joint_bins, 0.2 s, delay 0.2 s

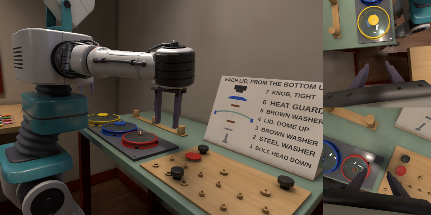R joints 80 77 -69 128 96 -100 42, 336 -321 104, -1 1 -100, 14 -99 -1, 73. L joints 83 90 -69 120 106 -97 -59, 329 377 134, 0 -17 -99, -100 1 0, 60. Torso joints 362. Base. Camera -190 -850 308, 67 71 -19, 73 -68 4

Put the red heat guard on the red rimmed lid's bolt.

123 141 128 108 124 131 99 146 128 128 128 128 128 128 128 119 128 128 128 128
